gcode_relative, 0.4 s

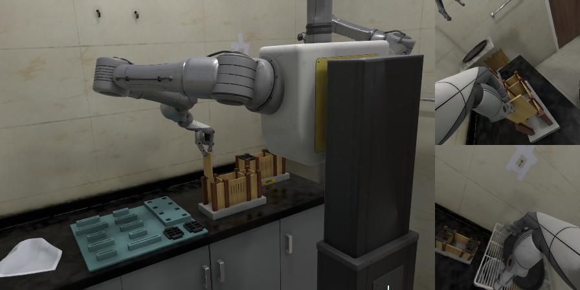R 634 -480 533, 0 0 -100, 99 -14 0, 104, tips 9 -10 133, 25 112 135, 7 113 135, -11 113 131. L 597 48 264, -1 -7 -100, 0 100 -7, 0, tips 17 -43 133, 18 -57 135, 7 -49 68, -11 -47 60. Base. Camera -608 692 647, 84 -48 -25, -51 -86 -5

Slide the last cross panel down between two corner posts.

T2 G91 G1 X0.4 Y0.6 Z-15.5 A0.0 B0.0 C0.5 S0.0
T2 M100 (thumb) 1.3 0.2 0.6
